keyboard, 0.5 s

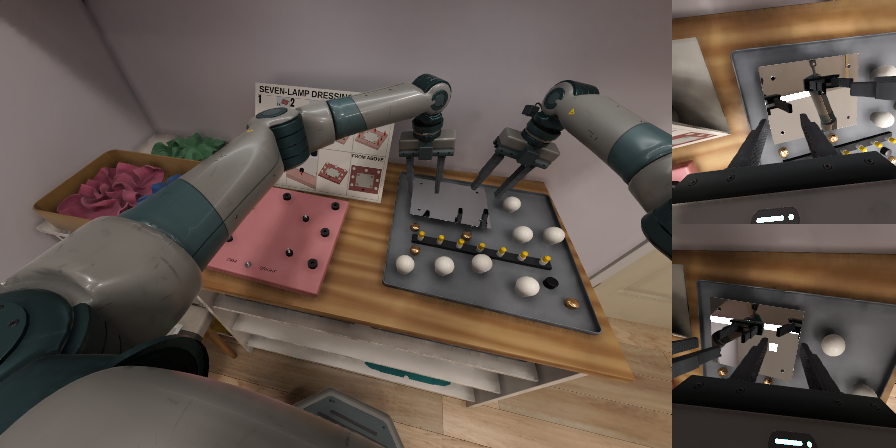R 430 495 556, -20 98 5, 94 21 -26, 60. L 252 496 564, 19 98 -5, 94 -20 -26, 60. Base. Head 22 49. Camera 570, 0 76 65, 100 0 0

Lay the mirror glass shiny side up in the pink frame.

R> a1 f33 w5 L> d1 f33 s2
